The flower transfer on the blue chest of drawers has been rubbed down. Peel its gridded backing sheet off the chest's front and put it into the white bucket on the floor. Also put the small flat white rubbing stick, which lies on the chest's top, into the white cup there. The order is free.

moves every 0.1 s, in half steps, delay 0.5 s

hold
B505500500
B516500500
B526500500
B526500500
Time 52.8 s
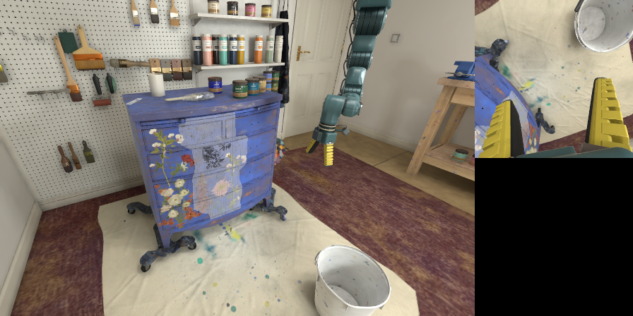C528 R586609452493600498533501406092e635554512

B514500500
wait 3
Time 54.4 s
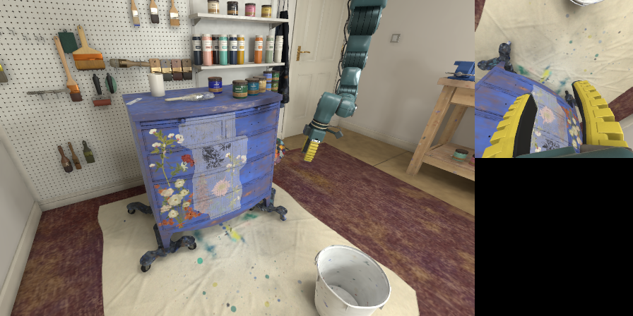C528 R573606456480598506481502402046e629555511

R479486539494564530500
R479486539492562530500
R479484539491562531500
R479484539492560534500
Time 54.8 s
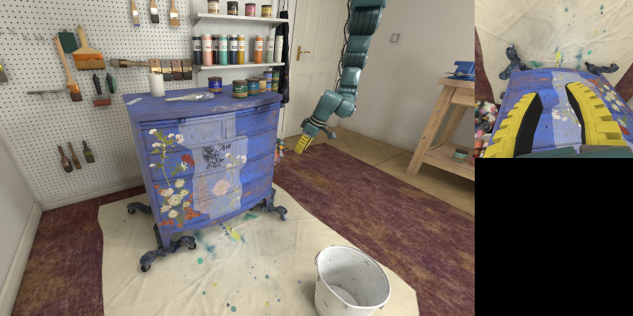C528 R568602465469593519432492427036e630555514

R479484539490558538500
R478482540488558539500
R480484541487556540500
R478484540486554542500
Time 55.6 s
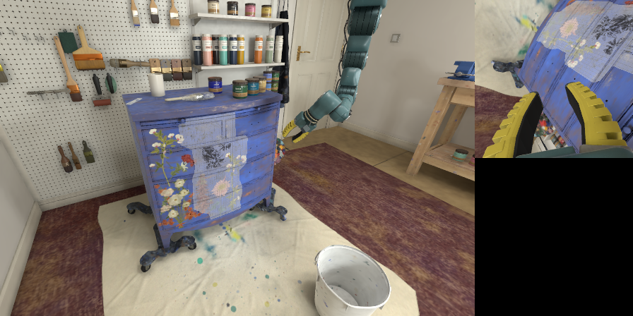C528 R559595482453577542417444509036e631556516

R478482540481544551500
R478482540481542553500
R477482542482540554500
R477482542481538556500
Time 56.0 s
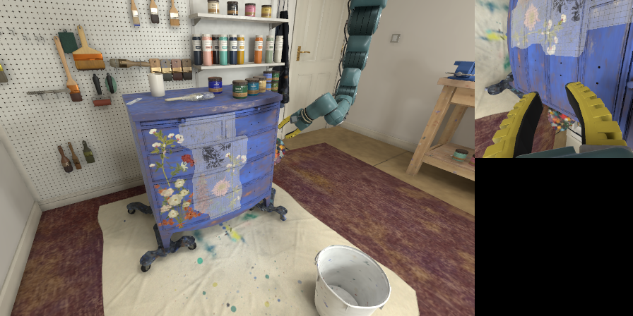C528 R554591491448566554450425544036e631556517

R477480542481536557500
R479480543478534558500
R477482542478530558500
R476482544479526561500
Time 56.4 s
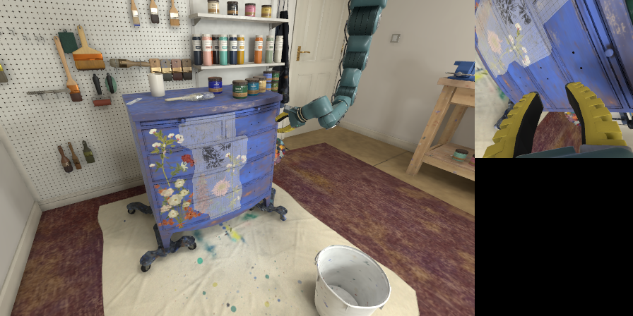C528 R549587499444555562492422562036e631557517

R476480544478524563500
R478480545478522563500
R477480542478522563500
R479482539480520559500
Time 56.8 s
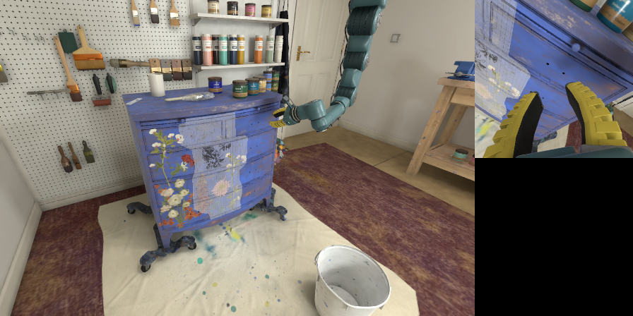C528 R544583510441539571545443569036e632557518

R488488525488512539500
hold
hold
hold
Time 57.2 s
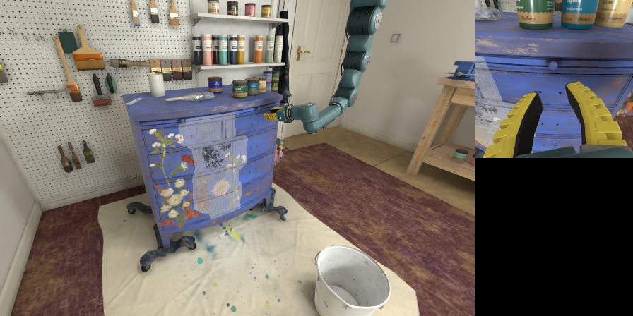C528 R539579518439525575572478565036e632557519

R485500513
R470498525
R463498529
R469500527
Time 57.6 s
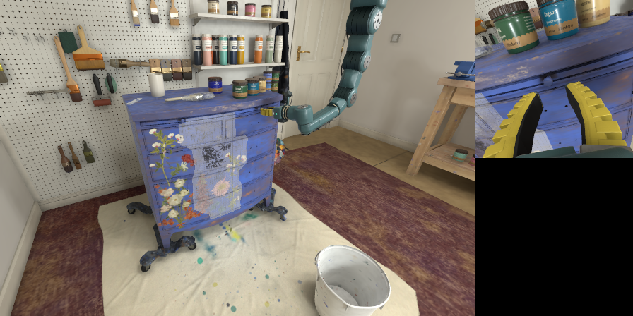C528 R537577523440517578580500561036e631558518

R477502524
R483504521
R492502512
R497500505
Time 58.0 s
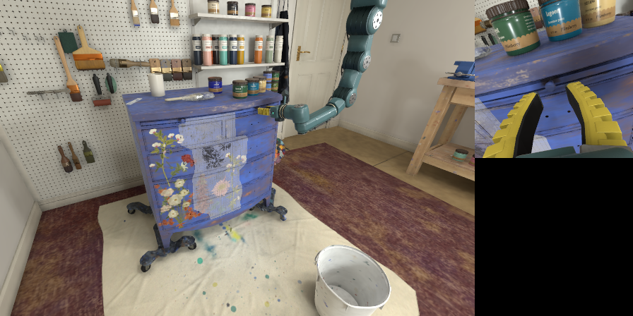C528 R533577526440517579580500560036e630558517

hold
hold
R497498501500500500490
R497498501500500500490
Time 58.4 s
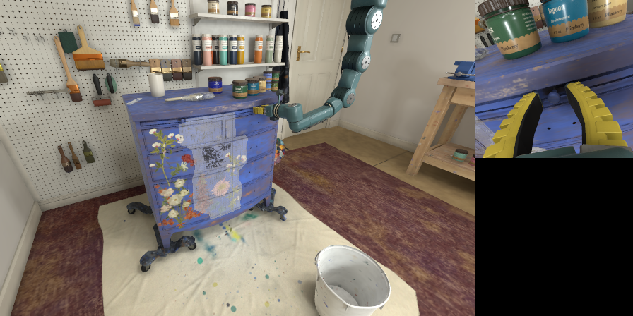C528 R528577531440517578580500561036e628558517

R497498501499500502490
R497498501499500502470
hold
hold
hold
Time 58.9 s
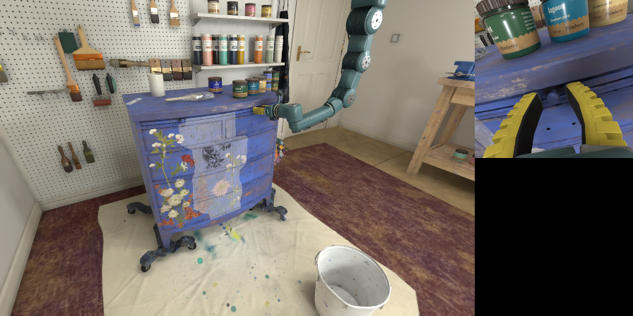C528 R528578531440517578580499561034e628558517

hold
R500498500
R506500487
R516500472
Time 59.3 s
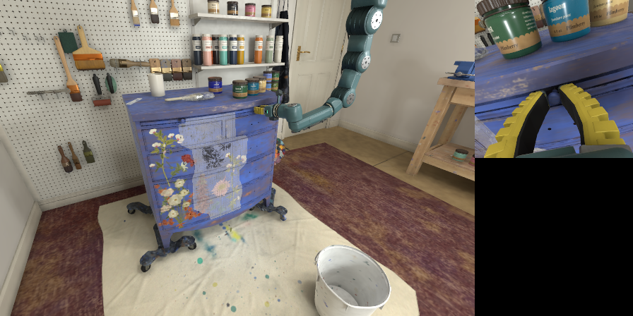C528 R528578531440517578580500561013e628558517

R522500460
R525502454
R523502458
R516500472
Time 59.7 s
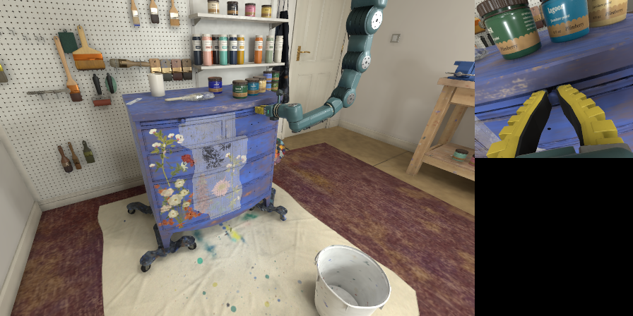C528 R528577531440517578579500561008e628558517

R508500488
hold
hold
hold
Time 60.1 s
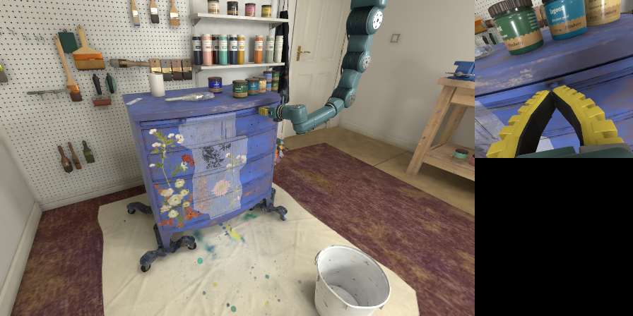C528 R532577524440517578579500561000e628558516

R494500513500500500536
R486500524
R484502528
R485502526
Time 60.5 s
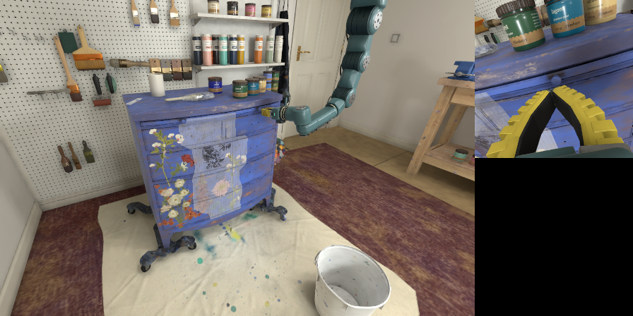C528 R534577520440517578579500561000e628558516

R485502526
R486502524
R486502520
R488504516
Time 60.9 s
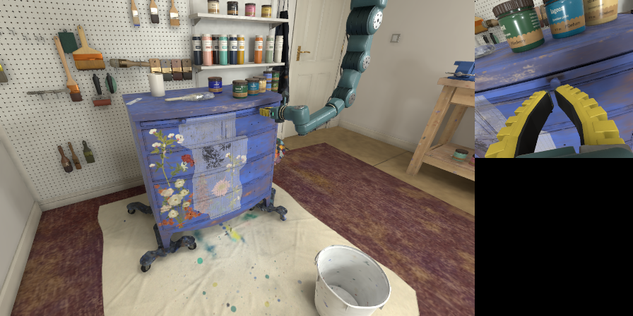C528 R532577524440517578580500560019e628558516

hold
hold
hold
R498500504500500500463
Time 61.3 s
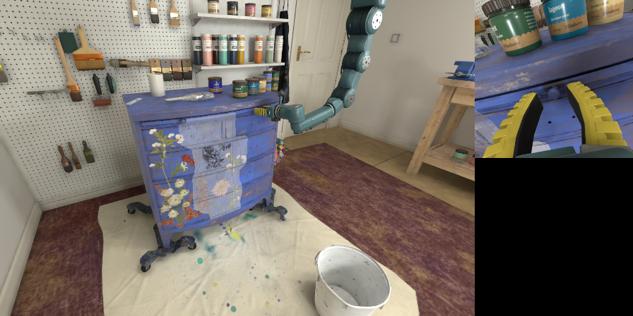C528 R529578529440517578580500561037e628558516

R497500505
hold
hold
R500500504
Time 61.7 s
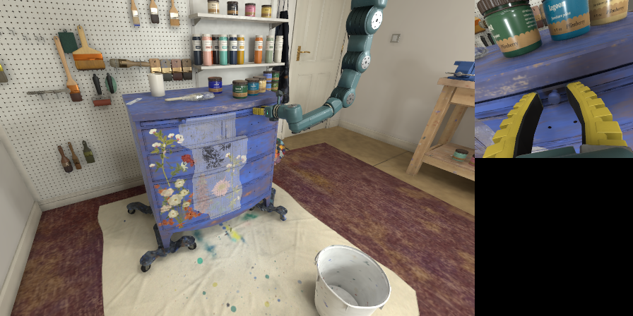C528 R528578531440517578579500561037e627558516

hold
hold
hold
R502500496
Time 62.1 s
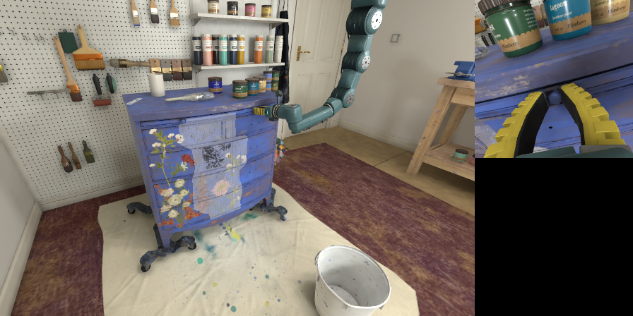C528 R527578531440517578579500561015e628558517

R504500491
R508500484
R513500478
R516500472
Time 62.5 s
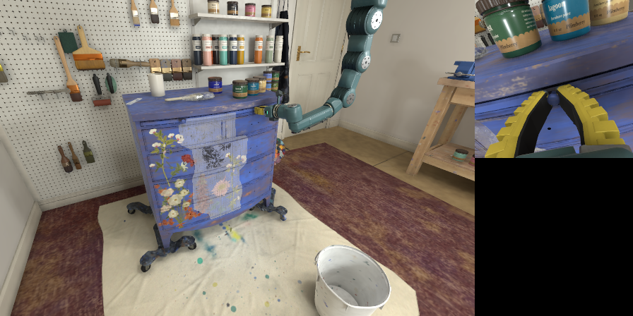C528 R528578531440517578579500561010e628558517

R518502469
R519502467
R519502467
R520502465
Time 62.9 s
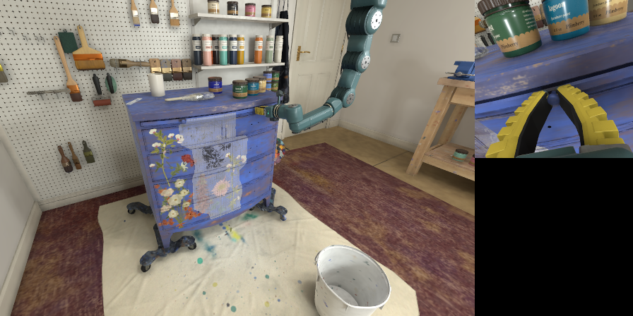C528 R529578529440517578579500561009e628558516

R519502467
R512502477
hold
hold
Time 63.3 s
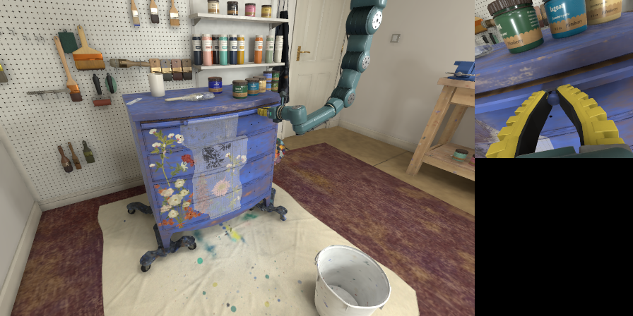C528 R531578525440517578579500561009e628558516

hold
hold
R502502496501500498529
hold
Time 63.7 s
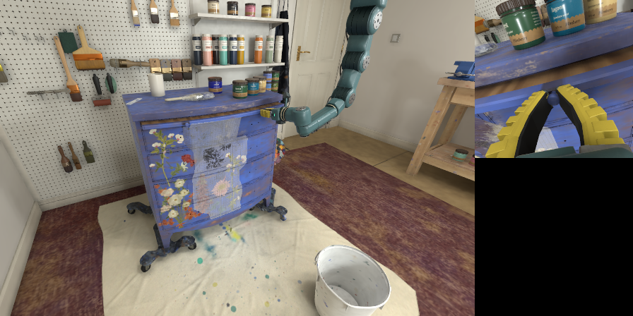C528 R534578520440517578579500561009e628557516

hold
hold
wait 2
R506498492
R515494478
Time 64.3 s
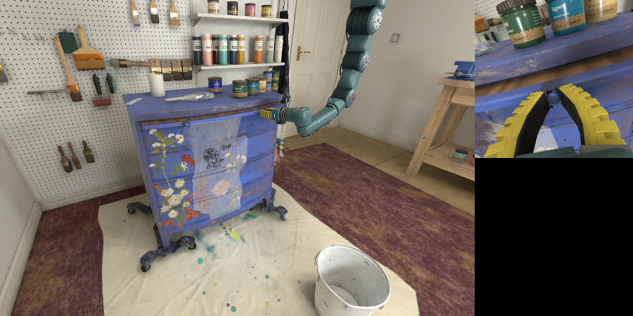C528 R534578519440517578579500561021e628558516

R514500467500494500500
R498518468500480500500
R480532472500468500500
R469536476500464500500
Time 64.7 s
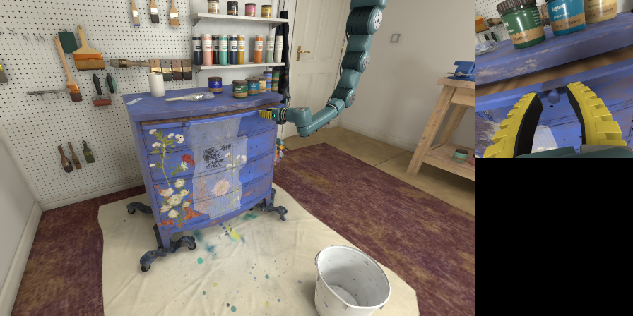C528 R534578519440517578579500561037e628558516

R460534478500462500500
R453530481499460502500
R446522487498460499500
R439514488498460499500
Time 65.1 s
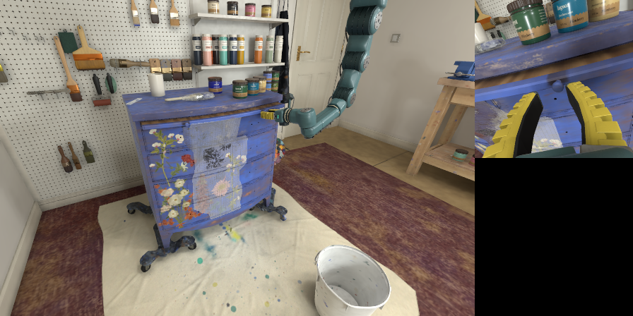C528 R536579513435517574575500566037e629558516

R433508487500460500500
R433508487500460500500
R436508489500466500500
R447506489500480500500
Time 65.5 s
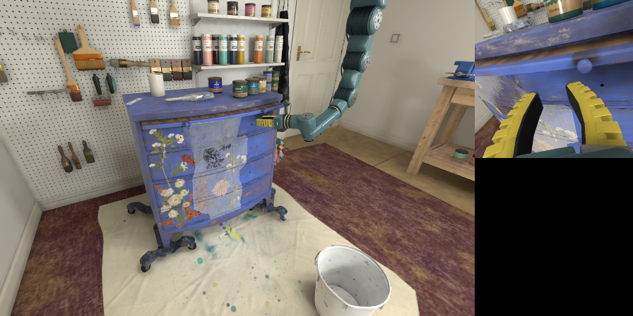C528 R527587508416517551552500586037e633558519

R454500489
R457498488498496499500
R457500488
R459500489
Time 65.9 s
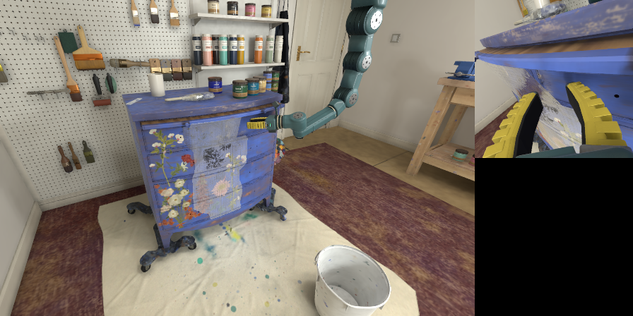C528 R513589506405517526526500597037e631558518

R467500490500500500500
R482500496
hold
hold
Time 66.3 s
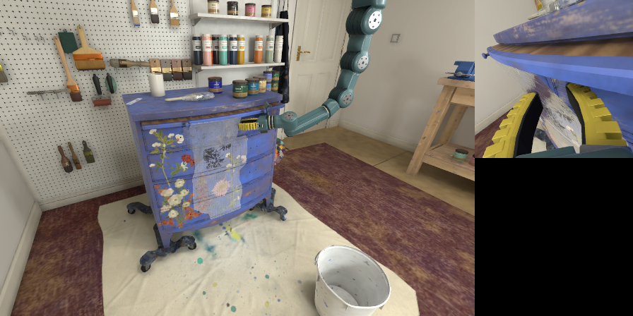C528 R503590503403517519520500598037e622558516

hold
R500498500500500500463
hold
hold
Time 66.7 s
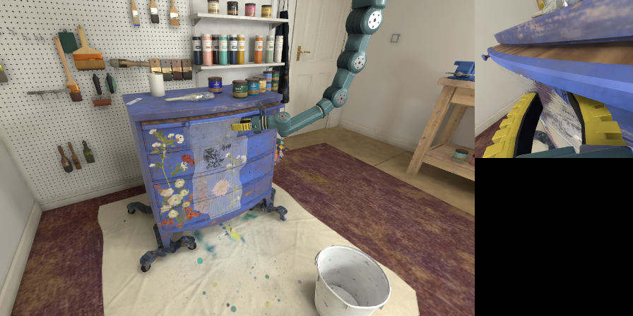C528 R497590501403517519520500598037e618557515

hold
hold
hold
hold
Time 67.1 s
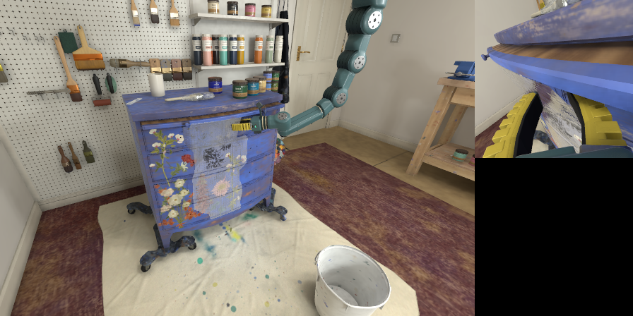C528 R497590501403517519520500598034e618557515

hold
R506504492501500498500
R519508471500498496500
R529512454499496493500
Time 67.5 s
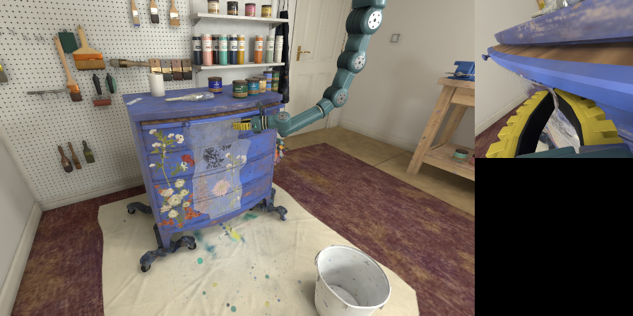C528 R497590501403517519520500598000e618557515

R534512450499496493500
R535514452499498493500
R535514452500498491500
R534512450500496491500
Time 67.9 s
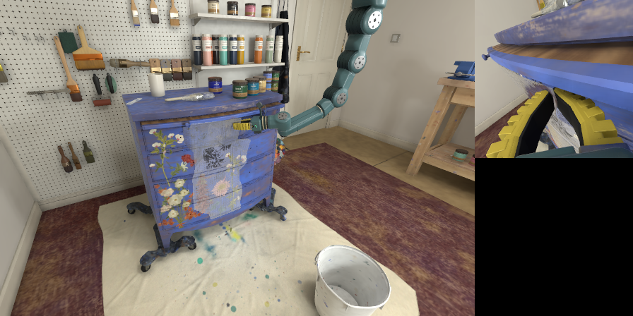C528 R497590501403517519520500598000e618557515

R532510449499496493500
R533512452499496493500
R533512452497496492500
R535512452498496490500
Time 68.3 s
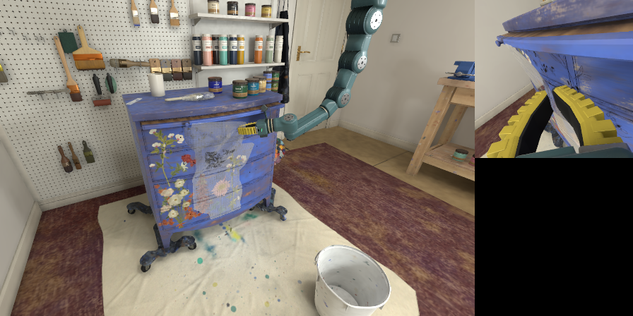C528 R505593489404523517517499599000e621557513

R537510452499496488500
R543508450499494488500
R551508452498494486500
R556508454499494484500
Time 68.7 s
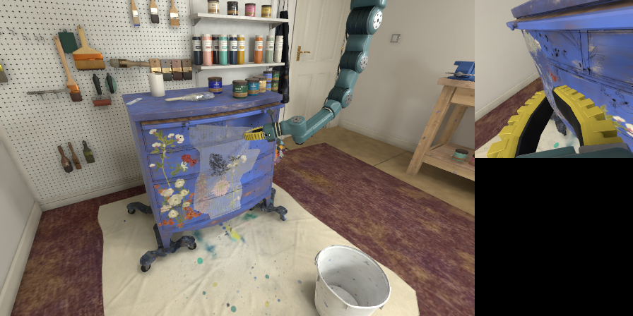C528 R511595480405528514514499599000e623557512

R555506451498492481500
R557506452498492481500
R557500452497492483500
R557498452500492482500
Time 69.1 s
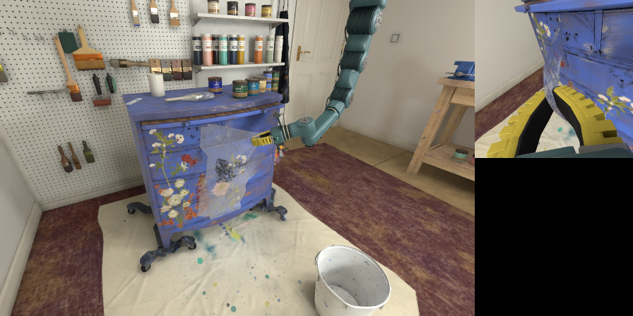C528 R521598468407537510510499599000e625557511

R555494451500492482500
R557488448498492481500
R561482445498492481500
R563474440498492481500
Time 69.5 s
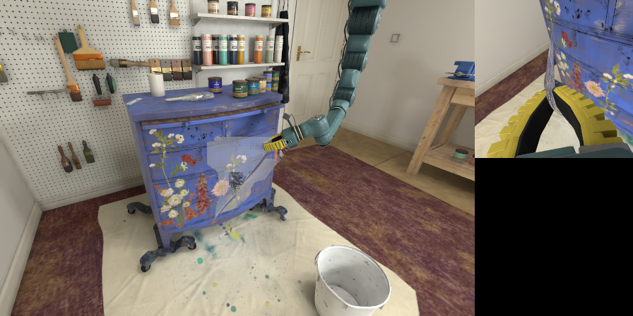C528 R533599458413548504504499600000e628557512

R561470439498492481500
R560466438497492483500
R557462439497494483500
R559462440500494482500
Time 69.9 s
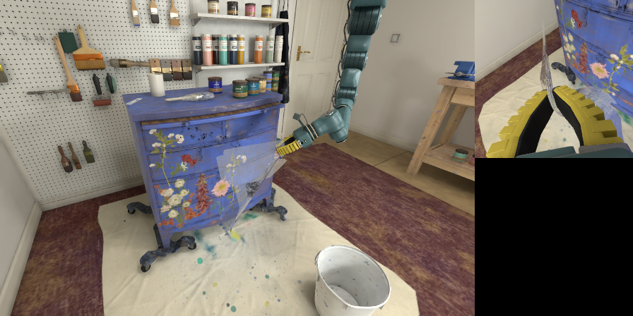C528 R544598448419558499499500600000e629556511

R559462440500492482500
R559462440497492483500
R558462442497494483500
R556464441500494482500
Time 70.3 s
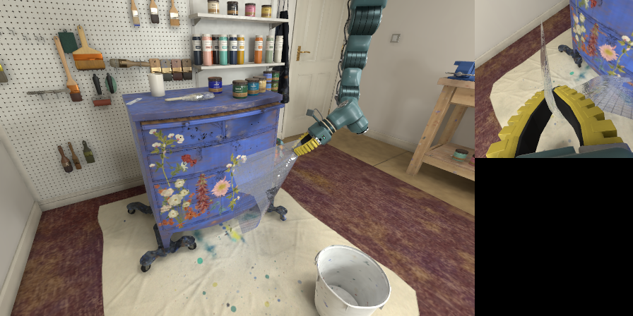C528 R558591435427568493493502600000e629555507

R557462439500492482500
R559462440497492483500
R561462441497492483500
R559462440499492484500
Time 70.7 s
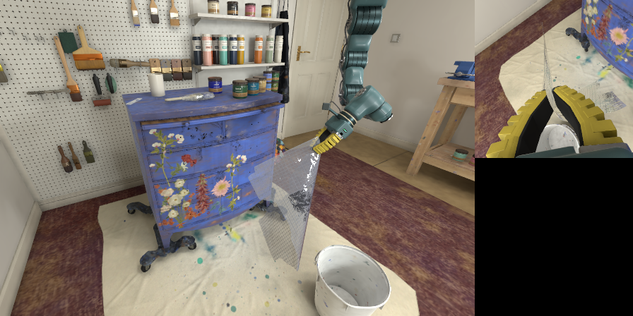C528 R571583422437576488487505599000e629552498

R559462440499492484500
R558464442498492481500
R558464442498492481500
R558462442497494483500
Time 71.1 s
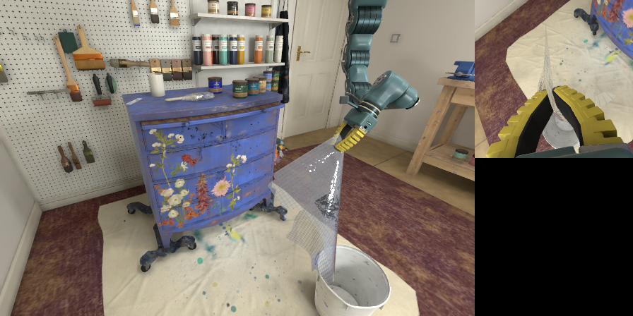C528 R583575409447584484483508598000e631547487

R556464445499494484500
R548468452500494487500
R537476461498494490500
R531480469497496492500
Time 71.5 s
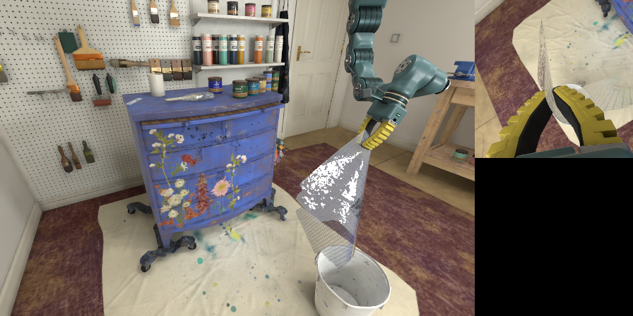C528 R596567396459589481478511597000e633540476

R529482472499496493500
R523484476
R513492487499498497500
hold
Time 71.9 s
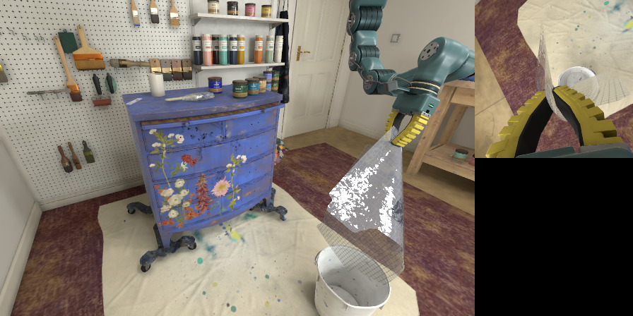C528 R608559384470593479475514596000e636531465

hold
hold
hold
hold
